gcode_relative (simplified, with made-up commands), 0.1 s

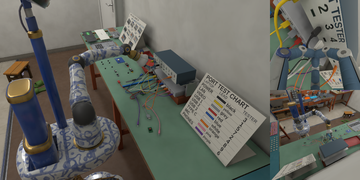R 600 360 978, 76 -14 -63, 28 -81 51, 0, tips 0 -8 134, 5 3 132, -7 5 134. Base. Camera 28 -838 1722, 27 77 -57, 94 -35 -3

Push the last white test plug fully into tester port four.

G91 G1 X1.4 Y-0.3 Z-0.1 A0.0 B-0.1 C0.0 S7.2
